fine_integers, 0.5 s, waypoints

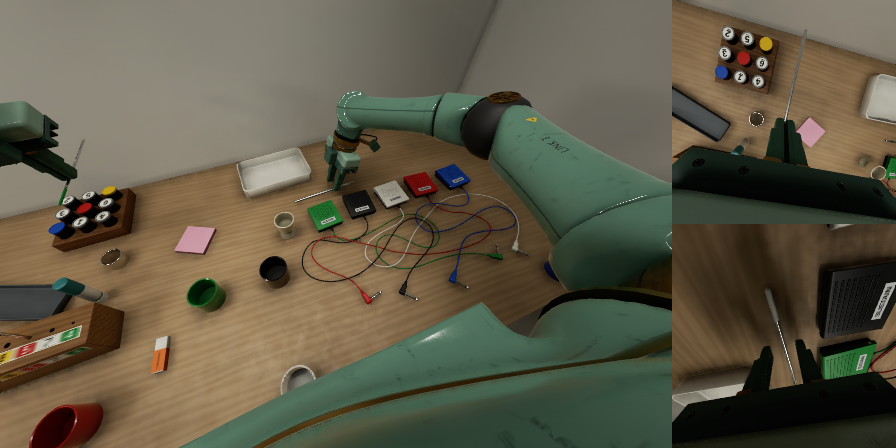R 609 -201 832, -1 26 -96, -100 -6 0, 32. L 625 316 1032, 25 1 -97, 2 -100 -1, 2. Base. Camera 154 -27 1311, 53 -21 -82, -37 -93 0
60905,-20128,83230,-21404,20182,2864,3241,62546,31556,103207,-31046,-290,-3969,242,0,0,0

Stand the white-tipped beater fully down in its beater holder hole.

60905,-20128,81230,-21396,20161,2804,3241,62534,31651,103142,-31016,-289,-3928,0,-12,-14,0
